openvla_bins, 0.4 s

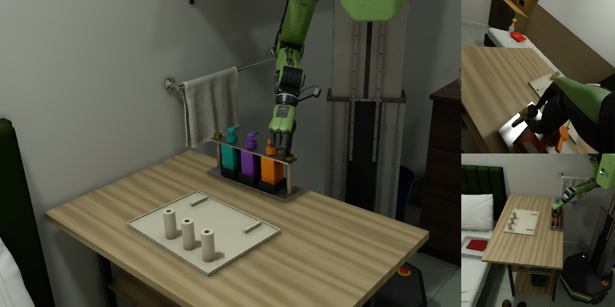R 161 -2 1508, 4 92 39, -37 38 -85, 17, tips 15 25 124, 15 69 125, 7 43 74, -10 40 66. Base. Camera 1505, -5 -92 -40

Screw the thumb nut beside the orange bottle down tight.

135 130 125 131 86 134 44 128 128 128 128 130 128 128 128 128 128 128 128 128 128 128
